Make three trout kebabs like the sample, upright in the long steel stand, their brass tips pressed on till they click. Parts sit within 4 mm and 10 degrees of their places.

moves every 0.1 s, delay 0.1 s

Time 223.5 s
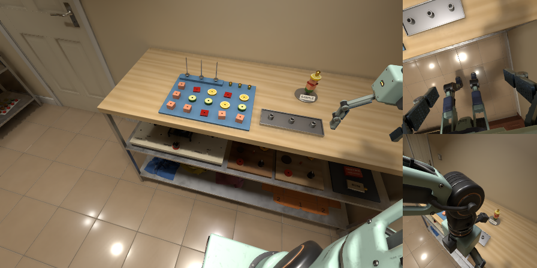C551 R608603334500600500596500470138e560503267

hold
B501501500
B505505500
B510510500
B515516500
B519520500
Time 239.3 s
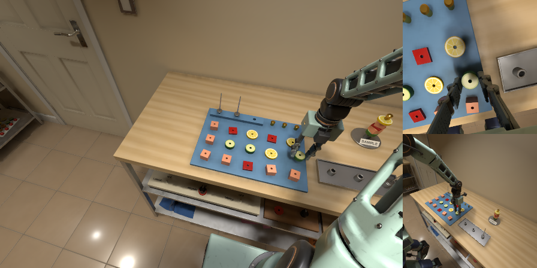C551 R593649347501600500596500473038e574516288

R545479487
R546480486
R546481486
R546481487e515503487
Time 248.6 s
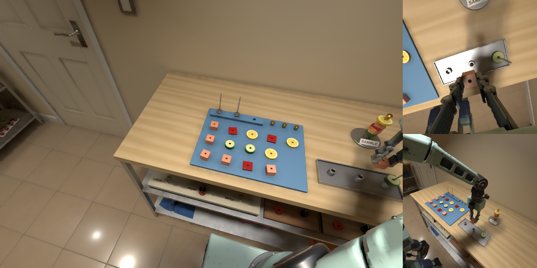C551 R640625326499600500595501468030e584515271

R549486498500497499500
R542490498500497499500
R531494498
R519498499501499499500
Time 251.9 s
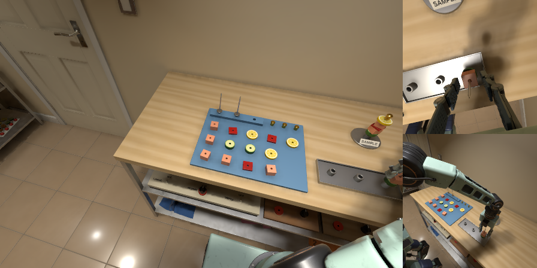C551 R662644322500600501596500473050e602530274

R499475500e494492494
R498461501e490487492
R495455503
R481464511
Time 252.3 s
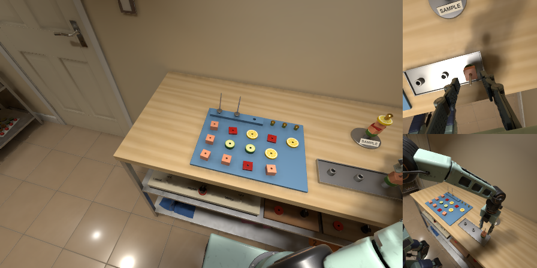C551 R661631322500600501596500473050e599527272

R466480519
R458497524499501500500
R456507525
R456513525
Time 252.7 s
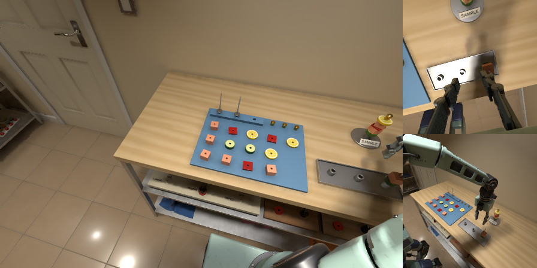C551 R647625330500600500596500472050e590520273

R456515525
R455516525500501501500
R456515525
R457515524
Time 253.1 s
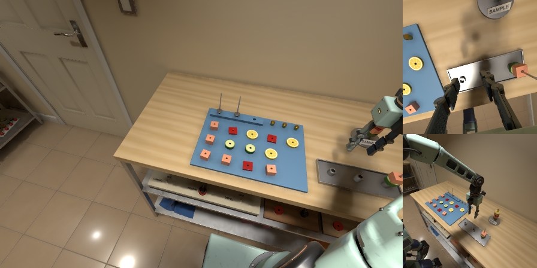C551 R625632343500600500596500471050e582517280

R457516524500501500500
R456516525e492503516
R456515525
R457515524
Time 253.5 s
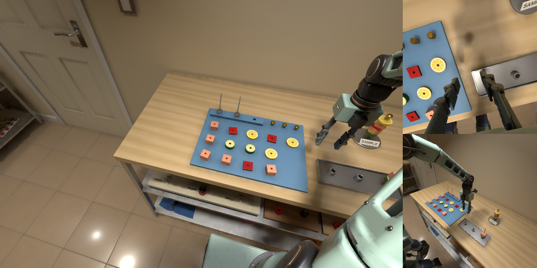C551 R606639354500600500595499470050e578518288

R455515525500501501500
R456515525
R456515525
R458515524501501500500
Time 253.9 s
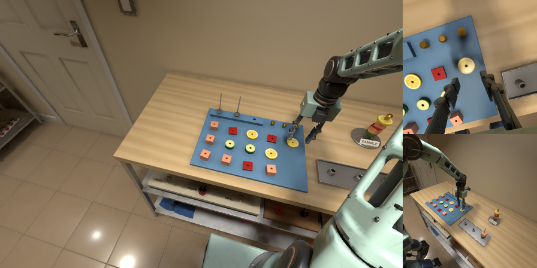C551 R587645364500600499595500469050e573521297

R459515523
R468512518
R479507512500500500500
R490503506
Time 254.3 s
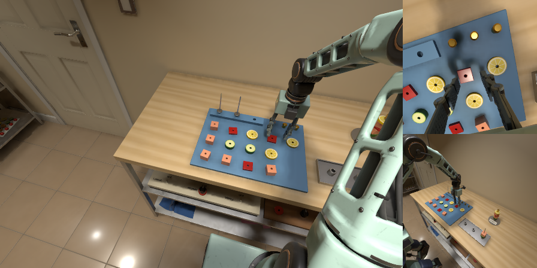C551 R573650373500600499595499468050e567525305

hold
R500500500
hold
R500501500
R501507499
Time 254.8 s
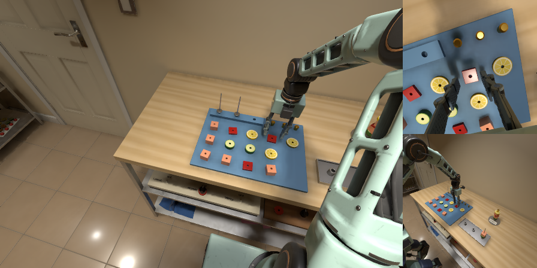C551 R573651373500600500595500468050e567525306

R501513499501501501500
R501514500
R501511500
R500506500
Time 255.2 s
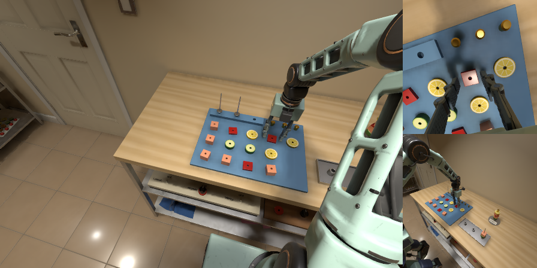C551 R573655373499600500595501468050e568527307

hold
hold
hold
R500500500500500500483
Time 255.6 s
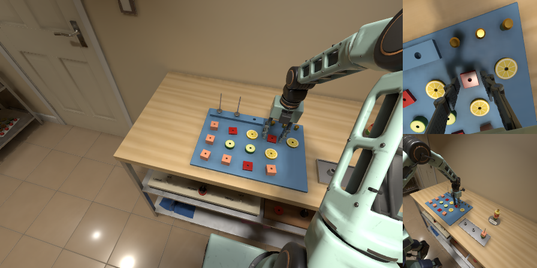C551 R573656373499600500595501468050e568528308

hold
hold
hold
R501498500
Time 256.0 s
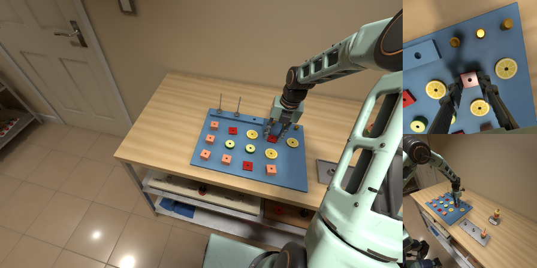C551 R573656373499600500595501468035e568528308

R506489498
R513480494
R527477485
R541480479e516489475
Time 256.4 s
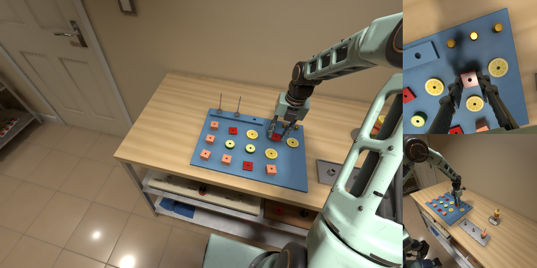C551 R577651371500600501595501468035e569525305

R548482476e519491475
R549483475500499500500e517492476
R548483475e515493478
R547483476499499499500e513495480
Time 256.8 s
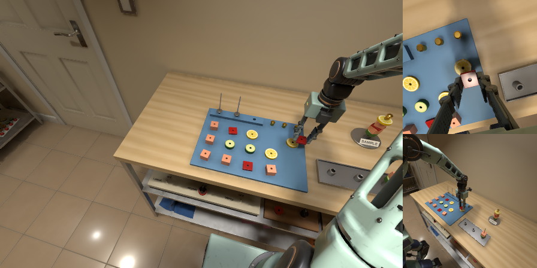C551 R597643360499600501595501468035e576520294

R548483476499499499500
R547484476
R548483475500499500500
R548483475
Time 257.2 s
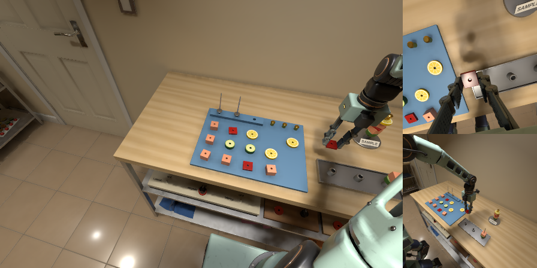C551 R617635350500600501595500469035e581519285

R547484476500499499500
R548484476499499499500
R548484475499499500500
R548484475
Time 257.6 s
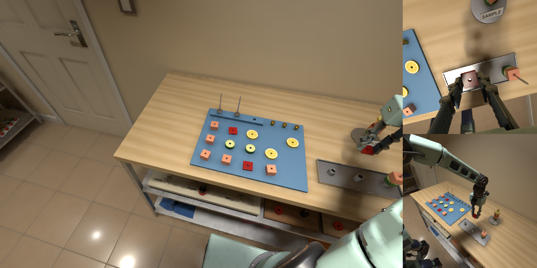C551 R638628339500600500596500471035e587519278

R548485475500499499500
R545488477
R537492481
R525496487
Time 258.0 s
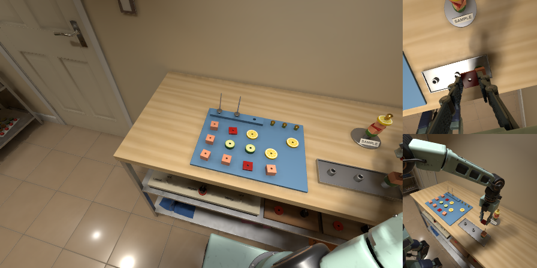C551 R658622328500600500596500472035e594523274

R512498494
hold
hold
hold
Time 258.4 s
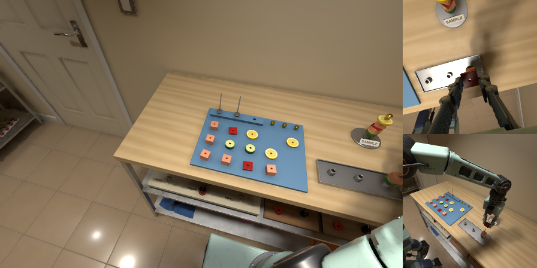C551 R662621326500600500596500472035e597525273

R499502495
R498505490e500497491
R497507489
R498508493
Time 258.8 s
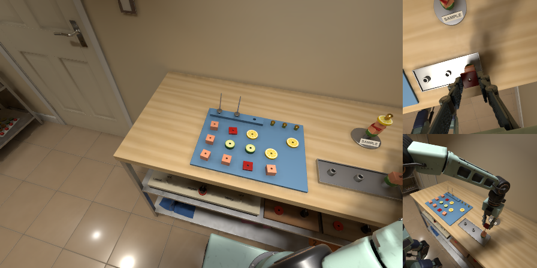C551 R662623323501600500596499472035e596524272

R499509497
R500511499
R500515500
R500520501
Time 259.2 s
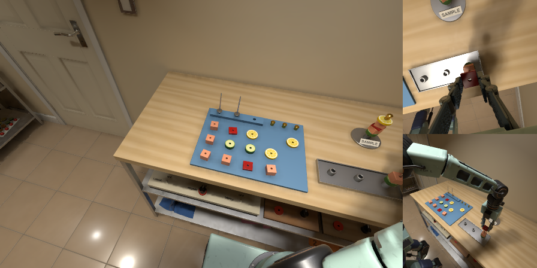C551 R662628322500600500596500472035e598525271

R500524501
R500526500500499500500
R500521500
R500514500500500500500
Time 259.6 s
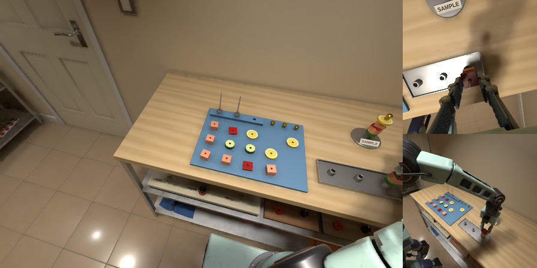C551 R661637322500600500596500473035e600528272

hold
R500502499
hold
hold
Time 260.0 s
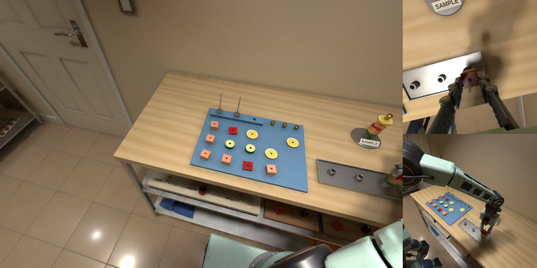C551 R661640322500600500596500473035e601529273

R500499500500500500511
hold
hold
hold
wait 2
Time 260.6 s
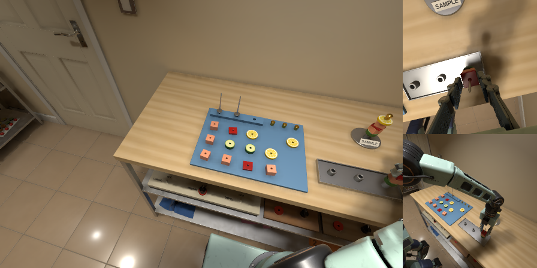C551 R661640322500600500596500473046e601529273

R500498500
R500488500
R499475500
R493463501
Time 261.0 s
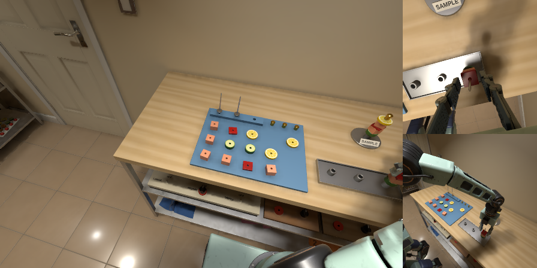C551 R661636322500600500596500473046e599527272

R484459502500499500500
R467474505500498500500
R453494507500497500500
R447507507499497500500
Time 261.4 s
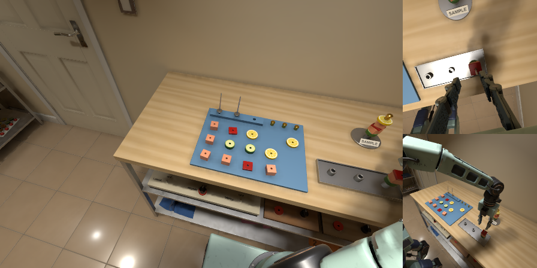C551 R654623323501600501597500474046e592520270

R447511507499497501500
R448513506500497501500
R448514507e482489498
R447514507500497501500
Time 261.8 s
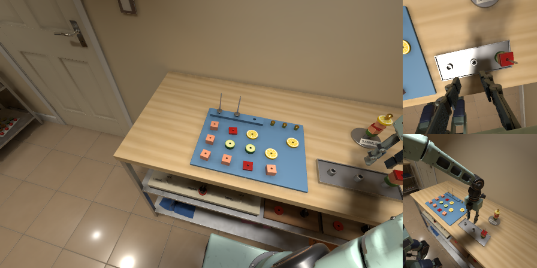C551 R628628326501600500598499479046e578511270

R448514507500497501500
R448515507500497501500
R448514507500497500500
R448514507500497501500
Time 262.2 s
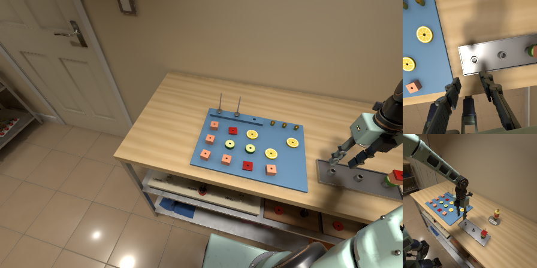C551 R606635329501600500599499483046e571508271

R447514507500497501500
R448514506500497501500
R448514506500497501500
R449514507500498500500
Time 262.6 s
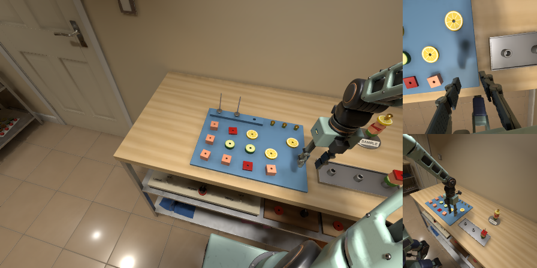C551 R586640332501600500599499487046e566507274

R452513507500497500500
R461510505
R474507503500499501500
R487504502
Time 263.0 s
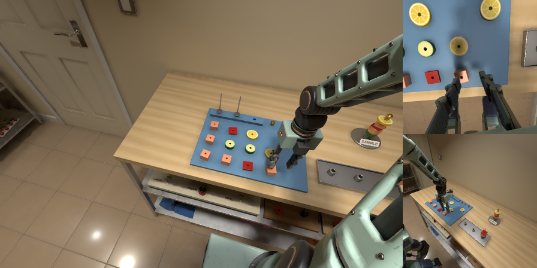C551 R566645335501600500600499491046e560507280

hold
hold
hold
R500500500
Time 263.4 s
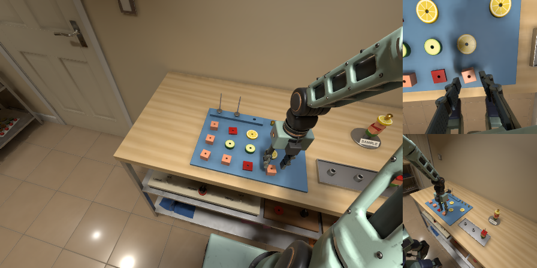C551 R563646335500600500600500491046e560508281

R500501500
R499509500
R498517500
R499518500
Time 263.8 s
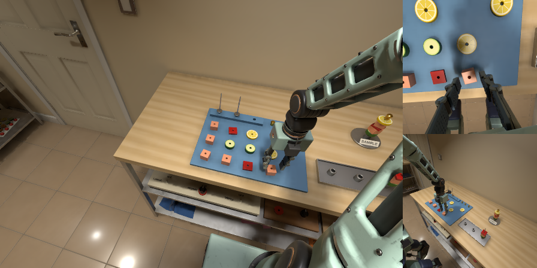C551 R562650335500600500600500491046e561509284

R500513499
R500507499
R500502500
hold
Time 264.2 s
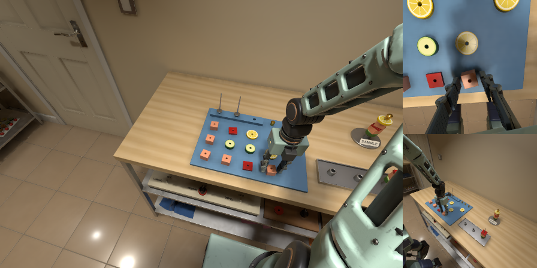C551 R562654335500600500600500491046e562511287

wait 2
R500500500500499500482
hold
R500500500500500500500
hold
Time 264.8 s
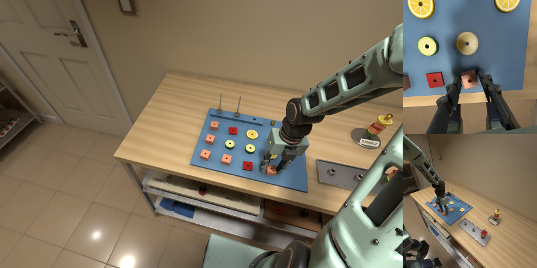C551 R562654335500600500600500492038e562511287

R501498500
R506490499
R515480499
R531477497e508494478
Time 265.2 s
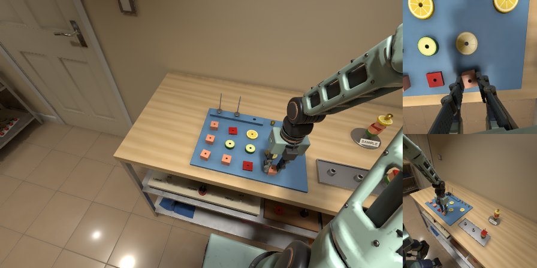C551 R564651335500600500600500491030e562509283

R545479496500501500500
R553482496500502500500
R553483495500503500500
R553483495500503500500
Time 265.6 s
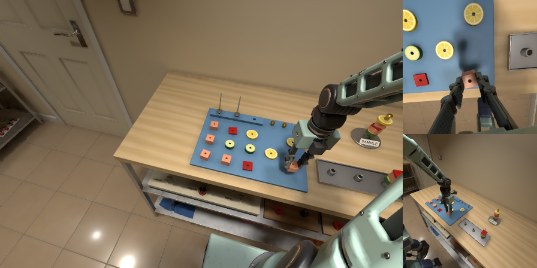C551 R583642333500600500599500489030e567508275

R554483495500503500500
R553484495500503500500
R553483495500503499500
R553483495500503499500
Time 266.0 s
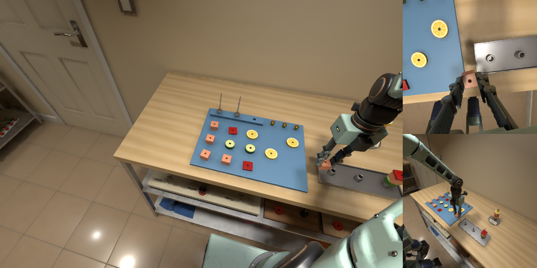C551 R606634331499600500599501485030e573509271

R553483496500504500500
R554483496500504500500e522510496
R554483495500503499500e523511497
R553484495500503499500e522513499
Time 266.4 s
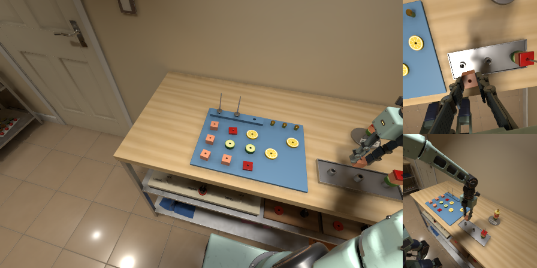C551 R626628329499600500598501480030e580512270

R553484495500503499500
R553486495500503499500
R551488495500503499500
R541493497
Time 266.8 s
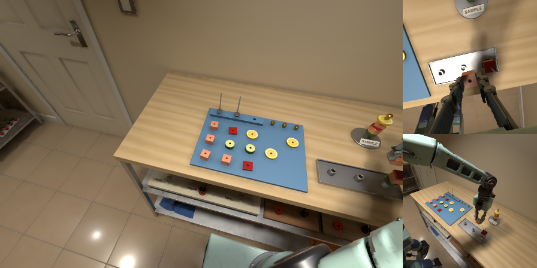C551 R652620326499600500597501475030e593521271

R528497498500502499500
R513498499
R504499500
hold
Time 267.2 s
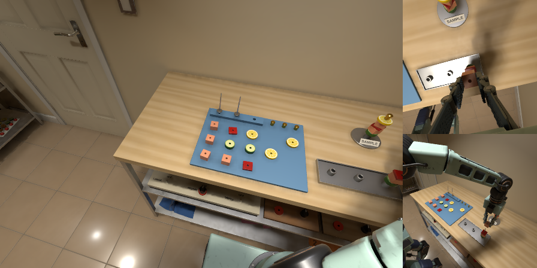C551 R663619325500600500596500473030e597525272

hold
R497503495
R496505491
R497506491
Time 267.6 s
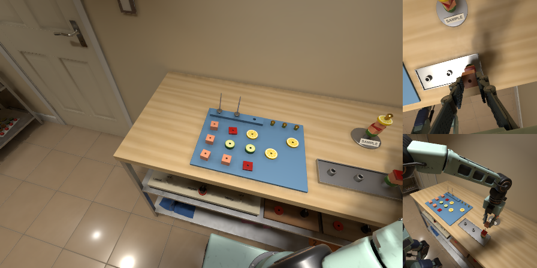C551 R662620323500600500596500473030e596524271

R498508494
R498509497
R499509499
R500513500
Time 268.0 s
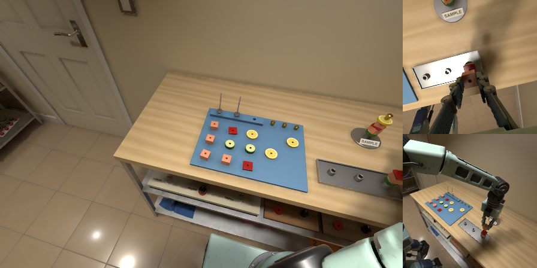C551 R661623322500600500596500473030e596523270

R500517500
R500521500
R500522500
R500518501
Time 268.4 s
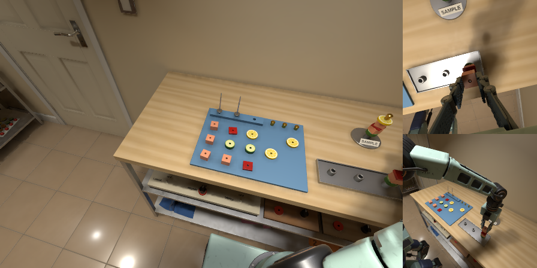C551 R661632321500600500596500473030e598526271

R500512500
R500505500
hold
hold
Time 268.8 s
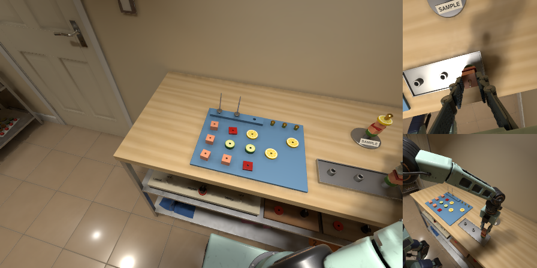C551 R661635322500600500596500473030e599527272

hold
hold
R500500500500500500532
hold
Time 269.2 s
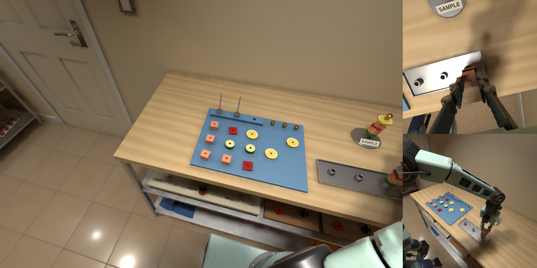C551 R661635322500600500596500473033e599527272

hold
hold
hold
hold
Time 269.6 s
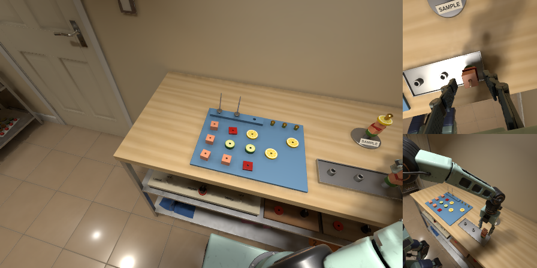C551 R661635322500600500596500473062e599527272

R500493500
R500480500
R492472505
R477473515
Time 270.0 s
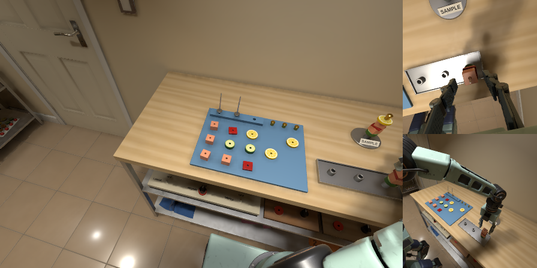C551 R660628322500600500596500473062e596524271

R464484524e483486504
R457499528
R456513528
R456519529
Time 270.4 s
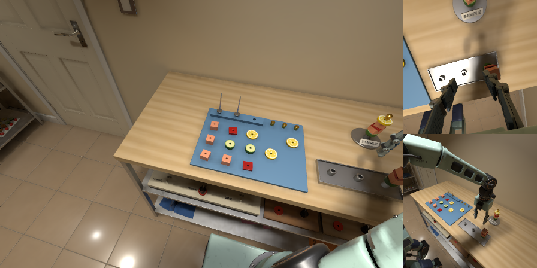C551 R643627334500600500596500473062e589519275

R456520529
R457520529
R456521529
R457521528
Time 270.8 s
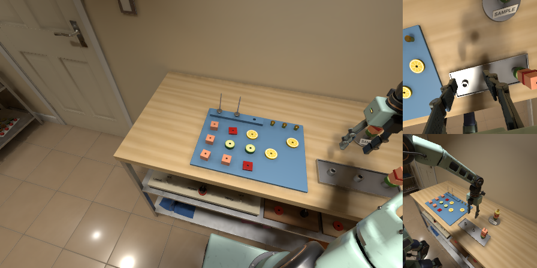C551 R626634345501600500596499473062e586519281

R456521528
R456521528
R457521529
R457521528
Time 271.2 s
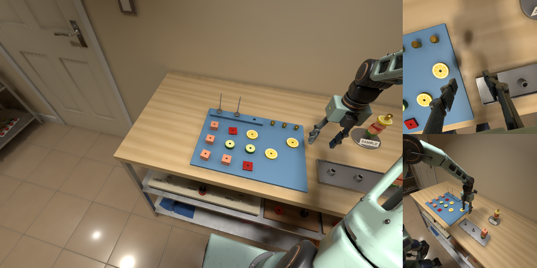C551 R605645359500600500596500473062e580523293

R463518523e494510519
R472513518e496509514
R484507511e497505508
R493502505501500501500e498502503
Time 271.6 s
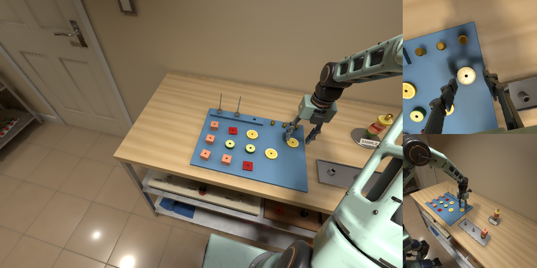C551 R593650367501600500596499473062e577526300

hold
hold
hold
hold
R500508499
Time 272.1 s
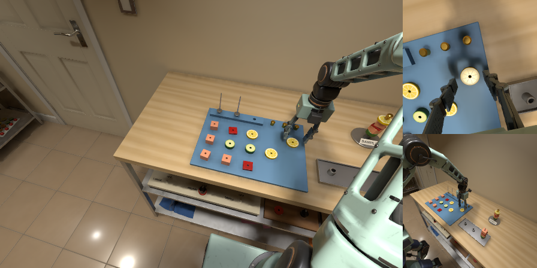C551 R593650367500600500596500473062e577526300

R500514499
R500515500
R500510500
R500505500
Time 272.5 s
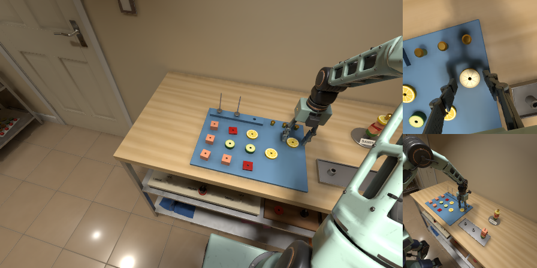C551 R592655367500600500596500473062e578528302

R500502500
hold
hold
R500500500500500500481
